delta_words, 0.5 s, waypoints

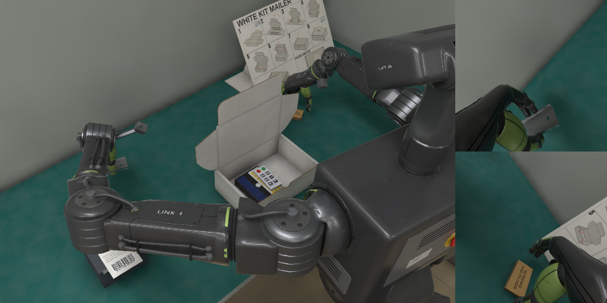R 224 946 1144, 1 100 -1, -95 1 31, 84, tips 15 -3 124, 24 96 125, 7 96 125, -10 40 66, -22 39 60. L -315 873 807, 1 100 1, 44 0 -90, 35, tips 15 -18 124, 24 -67 126, 6 -69 123, -10 -43 56, -22 -42 51. Base. Camera 989, 0 71 70, 100 0 0

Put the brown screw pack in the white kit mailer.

R down 33 near 1 tipaway 0 close 13t500507500i500493500m500493500r500500500l500500500 L right 103 up 6 near 81 cw 20 tipright 1 close 15t503480496i498518494m500500500r500501500l501500501 B500500500
